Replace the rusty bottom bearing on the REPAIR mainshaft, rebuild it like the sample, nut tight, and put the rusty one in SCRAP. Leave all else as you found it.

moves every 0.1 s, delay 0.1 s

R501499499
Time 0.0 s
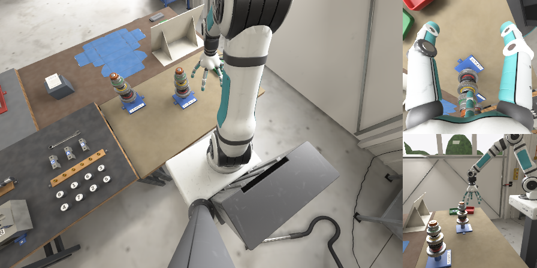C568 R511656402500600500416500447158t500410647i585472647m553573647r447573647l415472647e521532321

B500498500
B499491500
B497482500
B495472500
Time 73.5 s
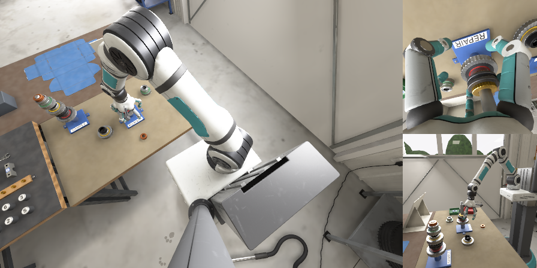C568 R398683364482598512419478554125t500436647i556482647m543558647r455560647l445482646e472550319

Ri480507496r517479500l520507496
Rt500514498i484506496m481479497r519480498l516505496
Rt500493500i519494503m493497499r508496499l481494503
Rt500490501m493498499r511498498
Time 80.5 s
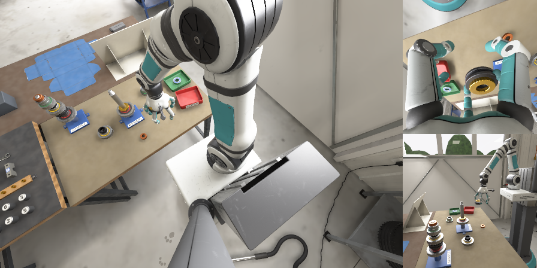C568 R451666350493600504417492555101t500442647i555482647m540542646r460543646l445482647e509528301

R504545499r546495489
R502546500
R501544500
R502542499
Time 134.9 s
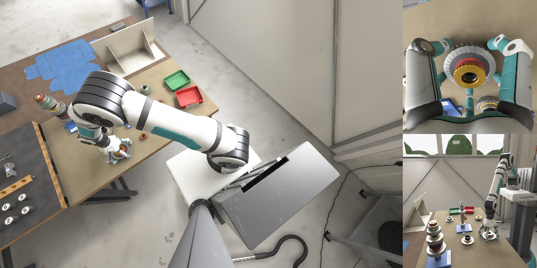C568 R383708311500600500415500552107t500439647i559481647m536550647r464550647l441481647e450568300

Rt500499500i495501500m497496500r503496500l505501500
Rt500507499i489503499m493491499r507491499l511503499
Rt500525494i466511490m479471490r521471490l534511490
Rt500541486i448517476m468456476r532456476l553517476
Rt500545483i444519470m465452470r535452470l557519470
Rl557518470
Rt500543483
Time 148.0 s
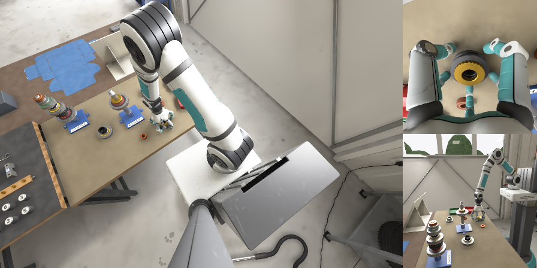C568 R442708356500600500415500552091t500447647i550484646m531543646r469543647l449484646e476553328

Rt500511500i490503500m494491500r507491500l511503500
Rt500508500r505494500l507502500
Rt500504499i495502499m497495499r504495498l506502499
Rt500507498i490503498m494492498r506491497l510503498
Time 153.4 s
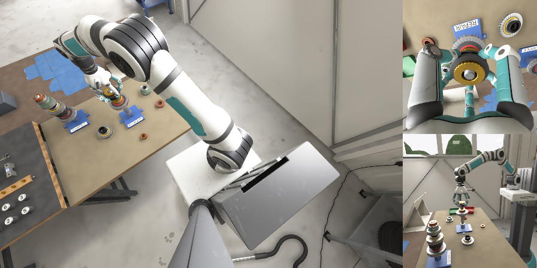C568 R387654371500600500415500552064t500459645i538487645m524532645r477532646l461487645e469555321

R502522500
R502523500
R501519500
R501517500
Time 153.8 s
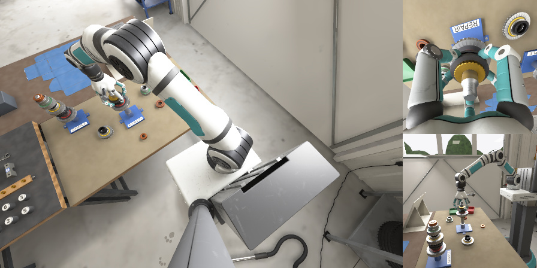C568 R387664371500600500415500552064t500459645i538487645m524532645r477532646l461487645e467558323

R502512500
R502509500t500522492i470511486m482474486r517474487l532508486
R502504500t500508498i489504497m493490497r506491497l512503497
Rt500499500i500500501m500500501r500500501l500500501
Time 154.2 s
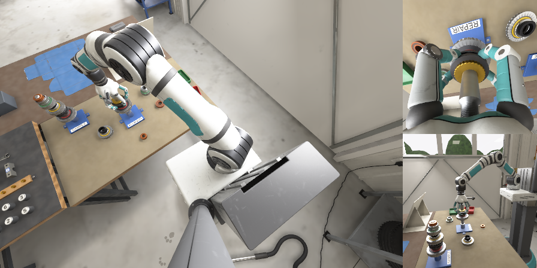C568 R387670371500600500415500552065t500459645i538487645m524532645r477532646l461487645e465560324

Ri501500500m501500500r500501500l499500500
Rt500500499m500500499
Rt500500499i500500499m500500499r500500499l500500499
Rt500498499i501500499m501501499r499501499l499499499
Rt500494500i505499499m504505499r495506499l495498499
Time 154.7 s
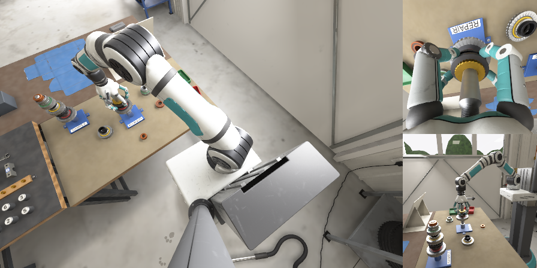C568 R387670371500600500415500552071t500456646i541486646m526535646r475535647l458487646e465561324

Rt500490501i510498500m506509500r493509500l491496500
Rt500492502i509498501m505508501l492497501
hold
hold
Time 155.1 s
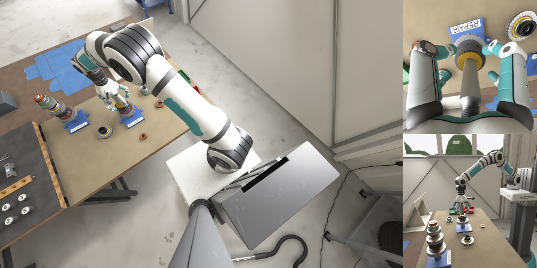C568 R387670371500600500415500552088t500447646i549484646m531542646r470542646l451484646e465560324

Rl499500500
Rl499500500
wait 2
R501493500
R501485500
R501472499
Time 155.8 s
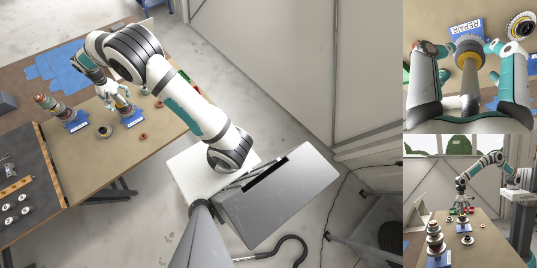C568 R387668371500600500415500552092t500446647i551483646m532543647r469543646l449483646e465560324

R502461499
R502453500
R501452500
R500458499
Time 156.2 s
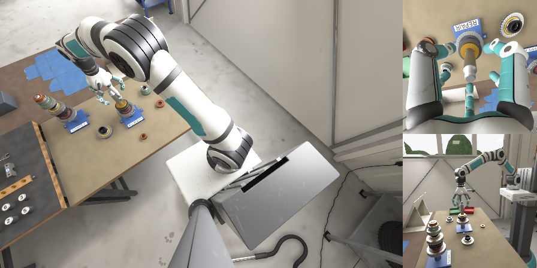C568 R387652371500600500415500552092t500446647i551483646m532543647r469543646l449483646e469555322

R498467496t500502499i498501500m499499500r501499500l502501500
R492480491t500506499i495502500m497496500r503496500l505502500
R484489485t500509500i492503500m495493500r505493501l508503500
R475496476t500511500i490503500m493491500r506491500l510503500
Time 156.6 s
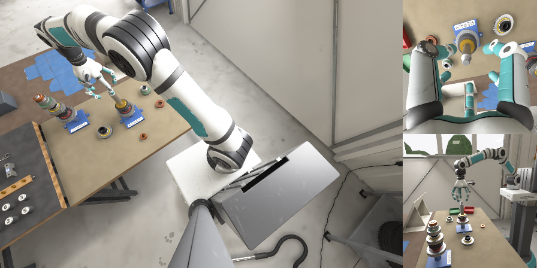C568 R384640369500600500415500552086t500450646i548484647m530542647r470542646l451484646e470552319

R468499470t500503499i494502499m496495499r503495499l506502499
R465501466t500514496i480506494m488483494r512483494l520506494
R464503466500500500500t500502500i499500500m499499500r501499500l501500500
R466509467i497501500m498497500r501498500l503501500
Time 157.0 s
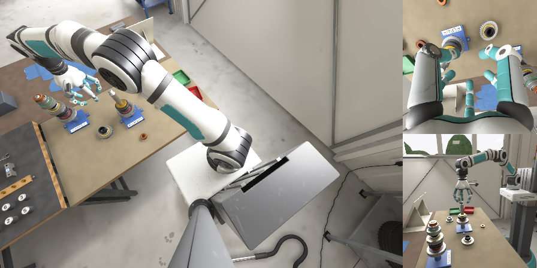C568 R369640356500600500415500552059t500461645i535489644m522530644r478530644l465489644e463558316

R468518469i506498503m504505503r497505503l494498503
R473528474
R479536480
R488543487
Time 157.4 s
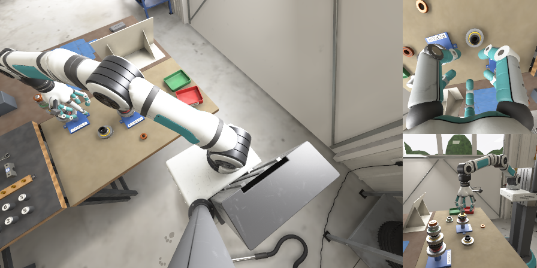C568 R356650344501600500415501552065t500459646i538488646m524533647r476533646l462488646e453570312

R494548492
R498550497
R501550499
R502548500
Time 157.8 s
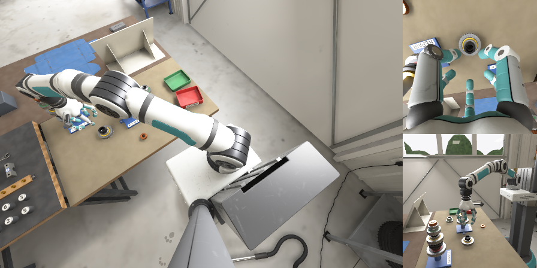C568 R353671341501600500415501552066t500459646i539487647m524533647r476533647l461487647e447580312

R502544500
R501534500
R501524500
R502515500
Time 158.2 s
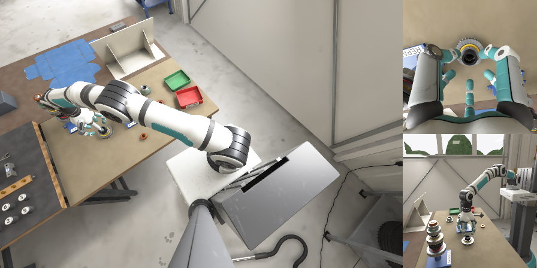C568 R353687341501600500415501552066t500459646i539487647m524533647r476533647l461487647e444588313

R502509500
R502503500
hold
hold
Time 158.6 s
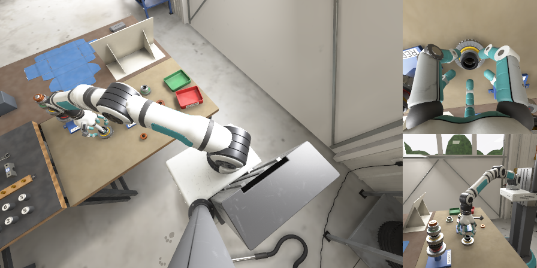C568 R353693341500600500415500552066t500459646i539487647m524533647r476533647l461487647e444591313

hold
R501504499
R502511499
R502519500
R501522500
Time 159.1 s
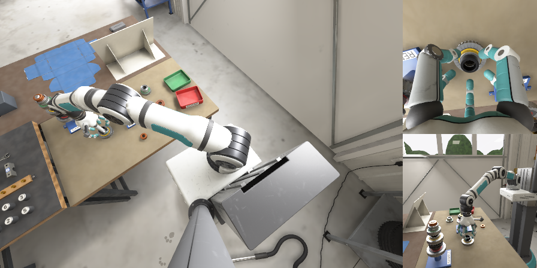C568 R353696341500600500415500552066t500459646i539487647m524533647r476533647l461487647e443593313

R501518500
R502511499
R502504500
hold
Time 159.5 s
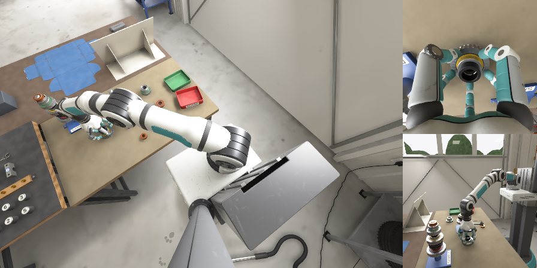C568 R353703341500600500415500552066t500459646i538487647m524533647r476533647l461487647e442598313

hold
Rt500501500i498501500m499499500r501499500l502501500
Rt500504500i495502500m497496500r503496500l505502500
Rt500508500i492503500m495493500r505493500l508503500
Rt500510500i490503500m493491500r506491500l510503500
Rt500506500i496501500m497496500r503496500l504501500
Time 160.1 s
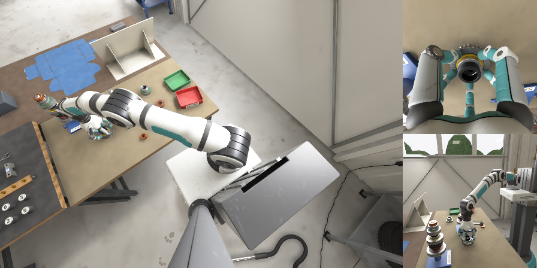C568 R353703341500600500415500552059t500463646i535489647m522530647r478530647l465489647e442598313

Rt500510496i485505494m491488494r509487494l515505494
Rt500522489i468510481m480473481r519473481l532510481
Rt500534478i455515463m471461463r528462464l546515463
Rt500535476i453515460m471460460r528461461l547515460
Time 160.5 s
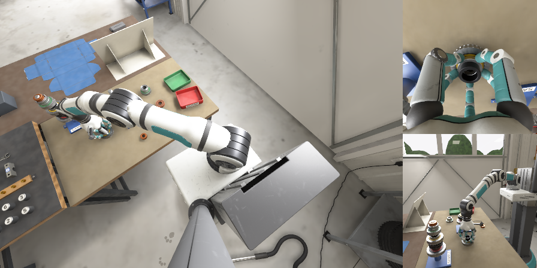C568 R353704341500600500415500552046t500470645i529490646m519525646r482525646l471491646e442598313

R502498499
Ri455515461l547513461
Rm473460461
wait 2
R501493499
R501488499
R501476500
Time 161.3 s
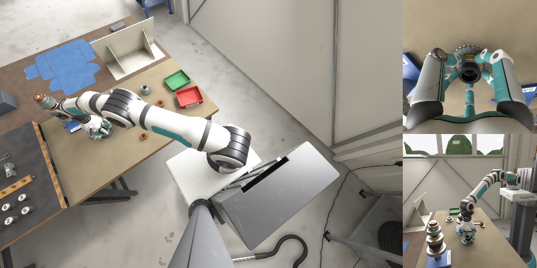C568 R354704341501600500415500552044t500471645i528490645m517525645r483524645l471492645e442598313

R502465500
R501452500
R501446500i455516461
R501442500
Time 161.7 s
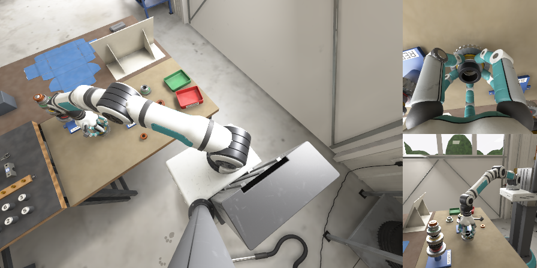C568 R354694341500600500415500552044t500471645i528490645m517525645r483524645l471492645e444590313

R502441500
R502440499
R502441499
R503442501
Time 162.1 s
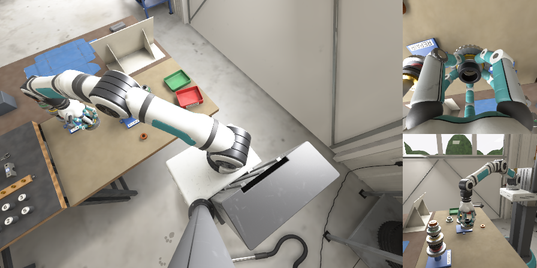C568 R353668341500600500415500552044t500471645i528491645m517525645r483524645l471492645e448578311

R505443504
R511448508
R516455512i455517461l547512460
R522464517
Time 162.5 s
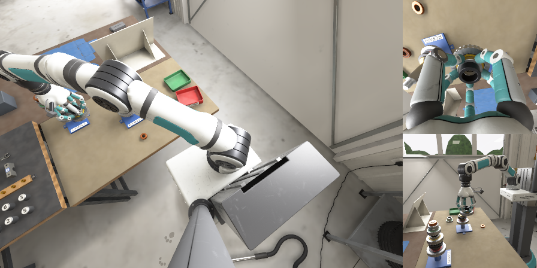C568 R355645343500600500415500552044t500471645i528491645m517525645r483524645l471492645e452570311

R527471521
R534479527
R538485532
R540491534
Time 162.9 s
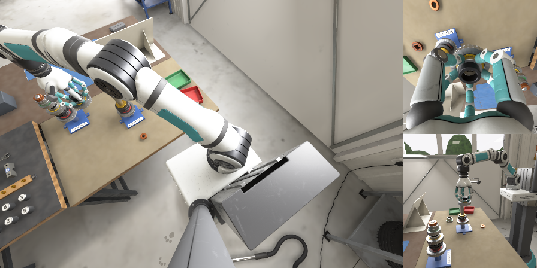C568 R364635350500600500415500552044t500471645i528491645m517525645r483524645l471492645e461560314

R539495533m474459461
R534496527
R527497521
R519500515
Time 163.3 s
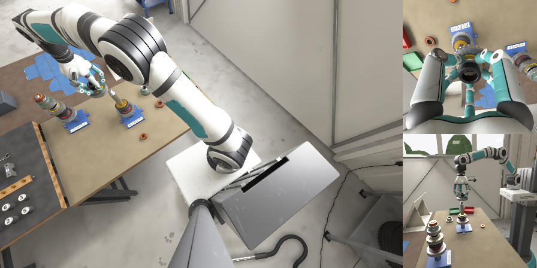C568 R382633366500600500415500552044t500471645i528491645m517525645r483524645l471492645e470552317

R513505509
R507506504
R503505501
R502501500
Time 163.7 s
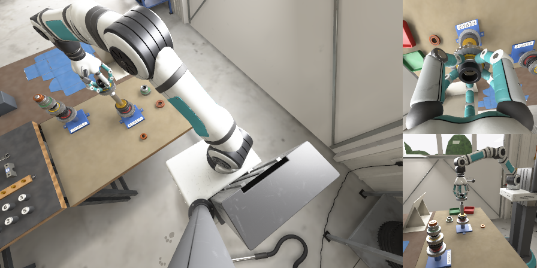C568 R387636371500600500415500552044t500471645i528491645m518525645r483524645l471492645e473550319

hold
hold
R502499500
R502504500
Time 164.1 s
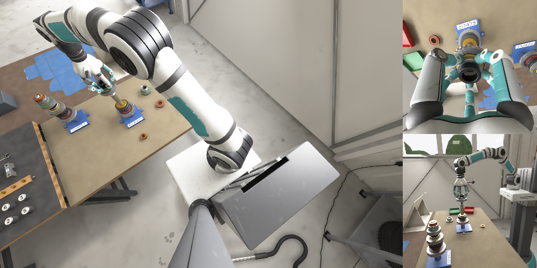C568 R387637371500600500415500552044t500471645i528491645m518525645r483524645l471492645e472551319

R502508500
R502509500
R502510500i456518461m474459461l547511460
R501510499
